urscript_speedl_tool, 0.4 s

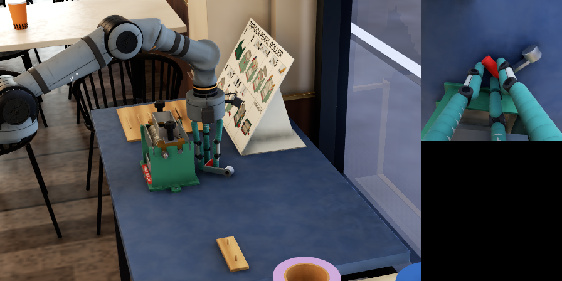R -38 863 1671, 0 100 0, 91 0 -42, 27. Base. Camera 880, -2 43 90, 100 4 0

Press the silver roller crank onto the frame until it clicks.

speedl(in_tool([0.000, 0.000, -0.015, 0.00, 0.00, 0.00]), a=5)
rq_move(219)
set_base([0.000, 0.000, 0.000])
